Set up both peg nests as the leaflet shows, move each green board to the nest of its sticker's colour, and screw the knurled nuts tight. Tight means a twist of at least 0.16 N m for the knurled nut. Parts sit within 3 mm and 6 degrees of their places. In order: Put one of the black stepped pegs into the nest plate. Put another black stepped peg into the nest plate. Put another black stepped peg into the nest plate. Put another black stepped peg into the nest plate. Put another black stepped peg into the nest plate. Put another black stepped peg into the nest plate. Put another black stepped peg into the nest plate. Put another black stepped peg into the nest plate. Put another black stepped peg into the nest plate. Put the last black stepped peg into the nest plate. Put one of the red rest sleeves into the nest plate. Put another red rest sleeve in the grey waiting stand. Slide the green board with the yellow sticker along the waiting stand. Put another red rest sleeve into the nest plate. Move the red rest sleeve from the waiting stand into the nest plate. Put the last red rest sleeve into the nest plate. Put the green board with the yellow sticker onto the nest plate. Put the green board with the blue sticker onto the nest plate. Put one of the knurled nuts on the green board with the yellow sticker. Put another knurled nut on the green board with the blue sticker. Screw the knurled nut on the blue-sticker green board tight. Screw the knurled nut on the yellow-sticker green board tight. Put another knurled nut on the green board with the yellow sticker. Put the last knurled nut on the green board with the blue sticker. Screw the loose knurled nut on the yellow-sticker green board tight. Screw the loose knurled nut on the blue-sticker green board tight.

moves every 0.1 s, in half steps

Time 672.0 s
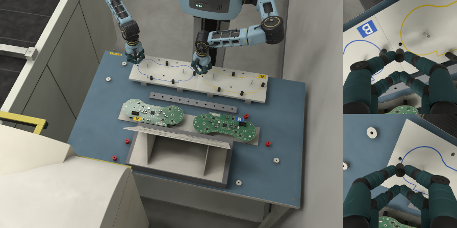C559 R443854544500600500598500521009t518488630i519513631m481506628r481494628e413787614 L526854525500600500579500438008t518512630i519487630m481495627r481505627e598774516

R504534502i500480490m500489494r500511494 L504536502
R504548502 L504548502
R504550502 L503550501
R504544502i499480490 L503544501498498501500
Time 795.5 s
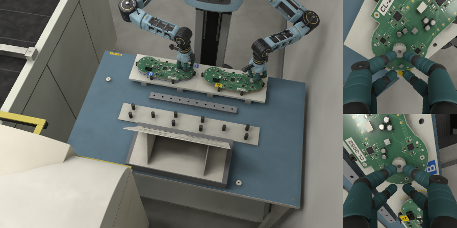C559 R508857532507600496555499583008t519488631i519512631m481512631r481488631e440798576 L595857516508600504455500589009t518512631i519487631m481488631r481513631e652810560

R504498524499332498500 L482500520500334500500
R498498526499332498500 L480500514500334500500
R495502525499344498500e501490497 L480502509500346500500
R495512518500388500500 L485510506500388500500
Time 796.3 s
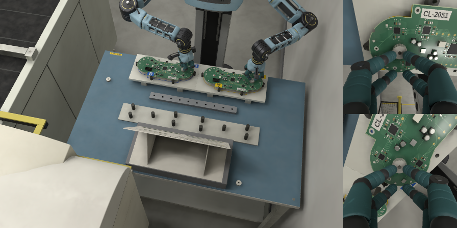C559 R509858535508600502473500596008t519488631i519512631m481512631r481488631e440797575 L592858519502600508403500524009t518512631i519487631m481488631r481513631e651813561

R500508478500658500500 L520508491502658499500t500501500
R494508477500666500500e499512503 L517506486502666499500i500501500
R488508479500668500500i500501500e499510503 L515506483501668497500
R485508481501670497500e499508503 L508506480502668499500
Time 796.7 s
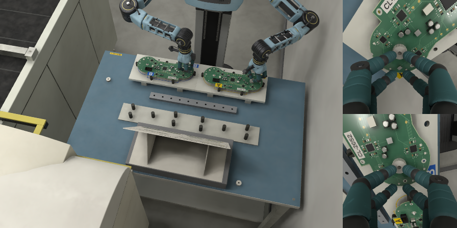C559 R508858531506600495556501583008t518488631i519512631m481512631r481488631e440798575 L595858516507600503456500590009t518512631i519487631m481488631r481513631e652810560

R480508485499670498500 L502506479501668497500
R477508491499670498500 L497506478501668497500t501501500i500501500
R475506495499668498500 L492506478501670497500
R474506501499668498500i500501501 L488506482502670499500
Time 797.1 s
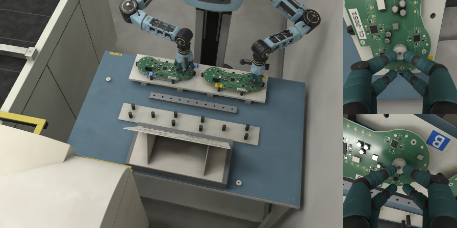C559 R505858529500600492600500508008t518488631i519512631m481512631r481488631e440800576 L595859512508600496542500591008t519513630i519488630m481488631r481513631e652808560

R474506508499668498500 L483506485502670499500t500501501
R476506514500670500500e502518503 L480506489500668500500t500499500i500503499m500504499r500496499
R478506518500670500500i500501501 L478506493499668498500t500495499i500507498m500509497r500491497e503486498
R482506520500670500500t500498501 L476506497497668499500t500493497i500511495m500512495r500488495
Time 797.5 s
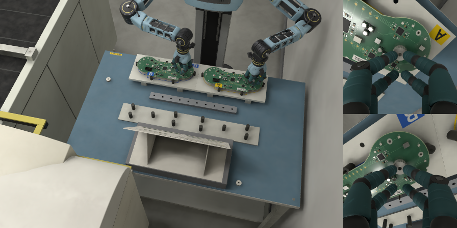C559 R501858531494600494568500427008t519488631i519513631m481512631r481488631e441803576 L592859510502600492597500524007t519511630i519489630m481493629r481508629e653806559

R486506522498668501500i500501501 L476506500497668499500i500510496m500509496r500492496
R490506524499668503500 L476506507500670500500t500496498i500508497m500503498r500497498
R494506526501668502500 L476504511500670500500t500497499i500506498m500501499r500499500
R500506524501668502500t501498501 L480504516500670500500m500502499
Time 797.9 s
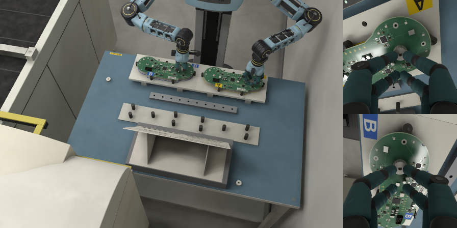C559 R500858534492600501486500401009t518488631i519512631m481512631r481488631e442807577 L589859511495600494579500439007t519512630i519489630m481493629r481507629e653805559

R504506524501670502500e507530507 L483504521498668501500t499495499i500508497m500504499r500496499
R510506522501670502500e509528506 L487504523498668501500t499494498i500509496m500505498r500495498
R514506520501670502500i500502501e510530508 L493504525498668501500
R519506516501668502500e510530508 L498504526501668502500t500495498i500508497m500504498r500496498
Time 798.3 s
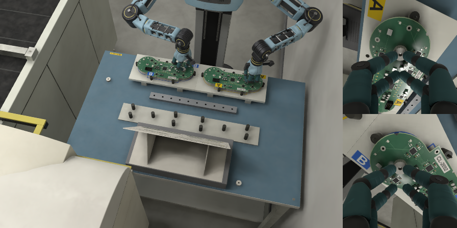C559 R503858537496600507414500449010t519487632i519513631m481512631r481488631e443811578 L587859514492600500502500400007t519512630i519489630m481494629r481506629e653804559

R518506512503656501500 L500504524501658502500i500507498m500503499r500497499
R513506508503614501500t499500500 L501504519501614502500t500496499r500498499
L499504513501566502500
hold
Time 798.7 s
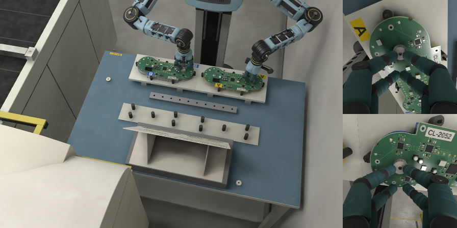C559 R505858538500600508400500505010t519486632i519512631m481512631r481488631e444815579 L588859516493600505446500416006t519512630i519489630m481494629r481507629e653803559

Li500506498m500502499
Lt499497499i500505498m500501499r500499499
Rt500501500 Lt499498500i500504499
R496504505502492499500 L497502502500492500500i500503499m500499500r500501500
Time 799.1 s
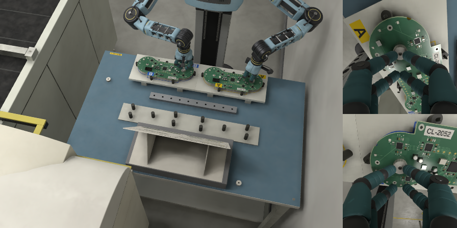C559 R505858538500600508400500507009t518487632i519512631m481512631r481488631e444815579 L588859516493600505444500417006t519512630i519489630m481493629r481507629e653803558

R491496504502448499500 L495494496500448500500i500504499m500501500r500499500
R484488501500400500500t500501499e488464489 L493486490500400500500t500498499m500501500r500499500
R479486498500362500500i500502501e485450486 L494486485501362502500m500501500r500499500
R477488491500344500500i500501500e485448486 L498488480498344501500t500499499i500502499m500499500r500501500
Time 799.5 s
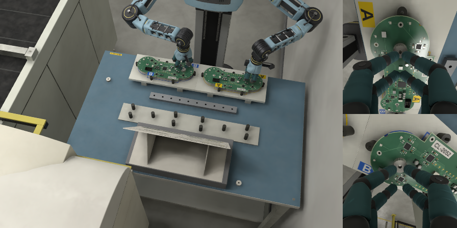C559 R503857538496600507409500457010t518488631i519514632m481512631r481488631e443811578 L587857514492600501492500400002t519510630i519492630m481493629r481508629e653803559

R480494489500338500500i500499500e490458490 L504494481498336501500t500502501i500496501m500495502r500505502
R484498484500336500500i500499499e493468493 L508498480498334501500m500495502
R489498481500334500500e495472493 L513498484500334500500
R492500478500334500500e495472493 L517500486500334500500t500501501i500498501
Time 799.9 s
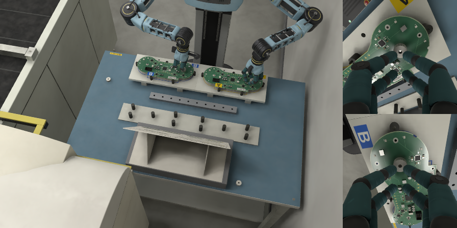C559 R500857535492600502476500403009t518488631i519513631m481512631r481488631e441805577 L588857511494600494572500431008t519512631i519488631m481488631r481512631e654804559

R498498480500334500500 L520500491500334500500
R504500481500334500500 L521498495500334500500
R509500482500334500500 L523498501500334500500e496504498
R513498484500334500500 L522500507500334500500e496504498
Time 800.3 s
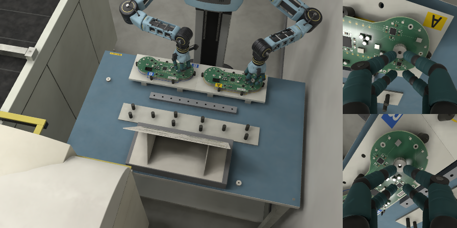C559 R501857531494600495561500420009t518488631i519513631m481512631r481488631e440801576 L592857510501600492599500513009t519513631i519487631m481488631r481512631e653805559

R518500488500334500500e499492498 L520500511499334498500
R520498491498334501500 L517500515499334498500
R522500497498334501500 L514498520500334500500
R521498502500334500500 L510498522500334500500
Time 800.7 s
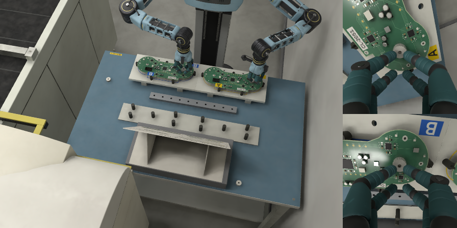C559 R504857530500600491600500497009t518488631i519513631m481512631r481488631e440800576 L595857512507600496552500586009t519513631i519487631m481488631r481512631e653806559

R522500507500336500500 L507500524500334500500
R521500512500336500500 L503498525499334498500
R519500516499334498500e499486498 L495500525499334498500e494512499
R514498520499334498500 L491498526500334500500
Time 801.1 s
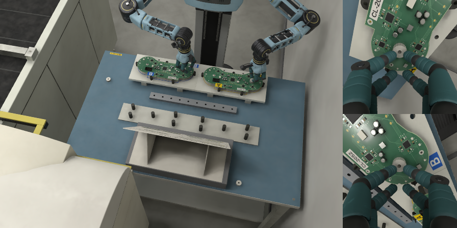C559 R508857531506600495565500576009t518488631i519513631m481512631r481488631e440799576 L595857516508600503465500594009t519513631i519487631m481488631r481512631e652808559

R509498523499334498500 L486498522500334500500
R504500527500334500500 L482498520500334500500
R498498526500334500500 L479500515502334499500
R496502522500346500500 L478502510502344499500
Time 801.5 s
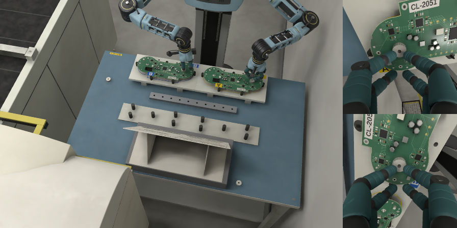C559 R509857535508600502481500598009t518488631i519513631m481512631r481488631e440797575 L592857518503600508405500532009t519513631i519487631m481488631r481512631e652810560

R495510518500390500500 L485510506500388500500
R497518509500448500500 L492518503500448500500
R502516499500528500500e502502499 L504516502500528500500
R503510491500592500500 L513510501500594500500
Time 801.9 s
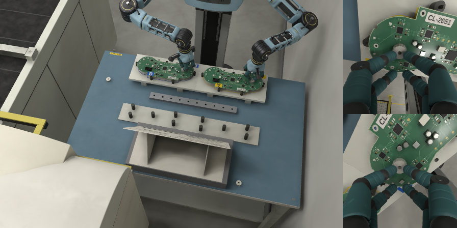C559 R508859536508600504458500591009t518488630i519513631m481512631r481488631e440797575 L591859519501600509400500508009t519513631i519487631m481488631r481512631e651812561

R503506483500636500500 L518508495500636500500
R500506478500658500500t500499501 L520508491500656500500
R494506477500666500500 L517506486502664499500
R488506479501668497500t501499501i500500501 L515506483502668499500
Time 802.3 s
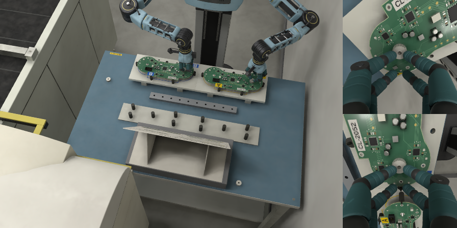C559 R509859532507600497537500593009t518488631i519513631m481512631r481488631e440799575 L595859517506600505436500577009t519512631i519487631m481488631r481512631e652810560

R483506482501668497500e499514506 L508506480502668499500
R478506486499668498500e498508504 L504506478502668499500
R476506490500668500500 L497506478499668498500i500501501
R473506497500668500500t501499501 L492506478499670498500
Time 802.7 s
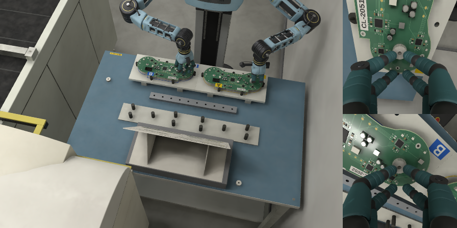C559 R506859530502600492596500529008t518488631i519513631m481512631r481488631e440800576 L596859513508600498520500598009t518513631i519488631m481488631r481512631e652808560

R474506501499668498500 L488506482499670498500
R473506507499668498500e501514504 L483506485501670497500e502486496
R475506513499668498500e501508502 L478506489501668497500
R478506518500670500500t501498501 L475506493499668498500i500499501
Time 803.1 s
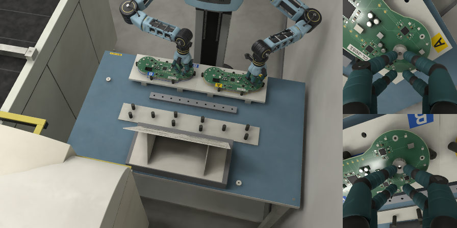C559 R502859530495600493583500444008t518489631i519513632m481512631r481488631e441802576 L593859510504600492589500545008t518513631i519489631m481488631r481512631e653806559

R483506521500670500500 L474506498499668498500
R488506525500668500500i500499499 L475506503500668500500
R492506527498668501500t501497501 L477506509500668500500i500498501
R495506525499656503500e505520504 L479506512500658500500i500497501
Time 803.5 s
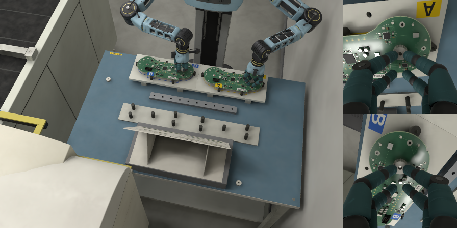C559 R500859534492600499508500400008t519488631i519512631m481512631r481488631e441805577 L589859510497600493591500459008t519513631i519489631m481488631r481512631e653805559

R498506518499614503500e504514502 L485506510498614501500
R498506511501566502500 L490506507498566501500t500499500
Li500497501
Ri500500501 Li500497501
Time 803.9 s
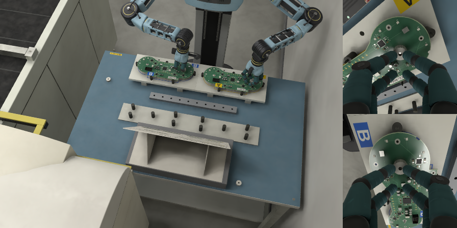C559 R501859535492600502471500404010t519486632i519512630m481512631r481488631e441807577 L588859511494600494570500428007t519512631i519488631m481488631r481512631e653804559

Rt499500500 L497506502t499501500
hold
R496502501501492502500t499493500i500508501m500508500r500492500 L498504501498498501500t499509500i500489501m500493500r500507500
R497492495502450506500t500487500i500514501m500512500r500489500 L501494502495482503500t499515500i500482500m500488500r500511500
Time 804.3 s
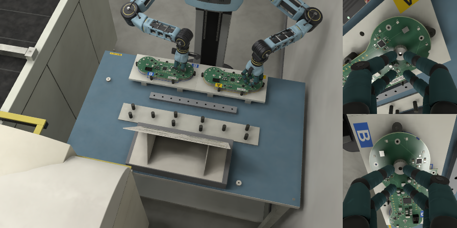C559 R500859535492600502473500404015t518482632i519513630m481516631r481484631e441807577 L588859511494600494570500428014t518515630i519485631m481485631r481515631e653804559

R498484487500402510500i500516501m500510500r500490500 L504484499493464505500t499516501i500480501r500510500
R503482483498366511500t500496499i500514501 L507480500490448507500t500508501i500492500
R506486484496348512500i500503500 L508484502488442508500t501500500i500501500
R510490486494342512500t500502500i500498500e492466496 L508490502488438508500t501497500i500504500m500499500
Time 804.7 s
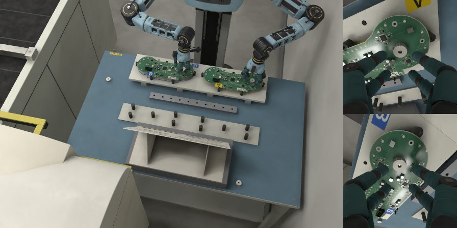C559 R501857532487599494540499408035t519475631i519527631m481523631r481477631e442803575 L589857511493599487586500449037t518526631i519473631m481476631r481523631e656802561

R512496489492338513500t500501500 L507494503487438506500i500504500
R513496491490338510500 L506496501489438505500
R515500494490350507500 L506500501488442504500
R511508498492392503500 L504508502491458501500
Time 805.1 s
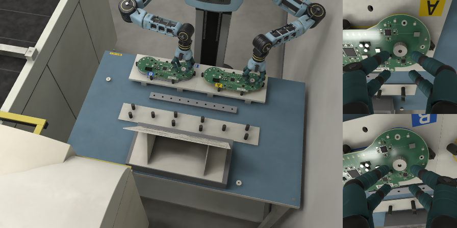C559 R503856530494598480595500469032t519476631i519524631m481524631r481476631e439799576 L590856510496598479598500480032t519524631i519476631m481476631r481523631e657801563

R506518501 L502518503
R501520502498474501500 L499520503
R501518502 L498518501
R498512501 L498512501
